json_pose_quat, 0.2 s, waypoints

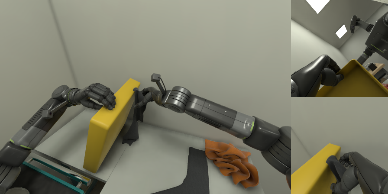R 570 117 253, 8 81 -59, 100 -4 9, 69, tips 15 4 124, 21 89 125, 4 89 125, -13 89 121, -27 88 110. L 406 182 321, -14 -89 -42, 22 39 -89, 0, tips 15 -41 124, 17 -54 123, 4 -52 124, -12 -49 120, -28 -54 109. Base. Head 8 30. Camera 91 14 567, 85 12 -52, 14 -99 0
{"right": {"position": [0.570, 0.117, 0.253], "rotation": [0.287, -0.627, -0.632, -0.353], "gripper": 0.069, "thumb": [0.015, 0.004, 0.124], "index": [0.021, 0.089, 0.125], "middle": [0.004, 0.089, 0.125], "ring": [-0.013, 0.089, 0.121], "little": [-0.027, 0.088, 0.110]}, "left": {"position": [0.406, 0.182, 0.321], "rotation": [0.000, -0.133, -0.833, 0.537], "gripper": 0.000, "thumb": [0.015, -0.041, 0.124], "index": [0.017, -0.054, 0.123], "middle": [0.004, -0.052, 0.124], "ring": [-0.012, -0.049, 0.120], "little": [-0.028, -0.054, 0.109]}, "base": [0.000, 0.000, 0.000], "head": [0.140, 0.525]}

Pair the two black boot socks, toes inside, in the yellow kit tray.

{"right": {"position": [0.570, 0.118, 0.254], "gripper": 0.057, "thumb": [0.015, 0.011, 0.124], "index": [0.021, 0.083, 0.125], "middle": [0.004, 0.084, 0.125], "ring": [-0.013, 0.085, 0.121], "little": [-0.028, 0.086, 0.109]}, "left": {"position": [0.405, 0.183, 0.321], "rotation": [0.001, -0.132, -0.833, 0.537], "thumb": [0.015, -0.065, 0.113], "index": [0.020, -0.038, 0.116], "middle": [0.005, -0.047, 0.122], "ring": [-0.012, -0.047, 0.119], "little": [-0.027, -0.053, 0.109]}, "base": [0.000, 0.000, 0.001]}
